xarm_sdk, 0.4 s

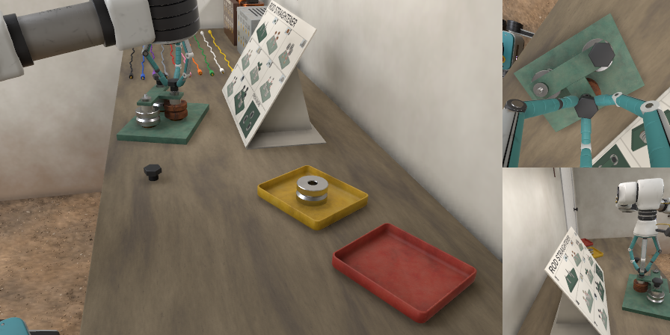R 601 23 115, 0 0 -100, 97 -26 0, 25, tips 0 -19 198, 17 9 199, -16 9 198. Base. Camera 72 -1002 465, 53 71 -46, 80 -60 0
arm.set_servo_cartesian([600.6, 23.3, 114.5, 179.9, -0.2, 75.1])
arm.set_gripper_position(122)
arm.move_thumb(0.0, -19.1, 198.1)
arm.move_index(16.6, 9.4, 198.9)
arm.move_middle(-16.3, 9.0, 198.4)
base.move(0.0, 0.0, 0.0)

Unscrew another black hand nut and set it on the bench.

arm.set_servo_cartesian([601.2, 23.2, 115.5, 179.7, 0.0, 128.6])
arm.set_gripper_position(50)
arm.move_thumb(0.0, 0.4, 192.0)
arm.move_index(-9.6, -7.3, 186.9)
arm.move_middle(9.6, -3.8, 187.4)
base.move(0.1, 0.1, 0.0)
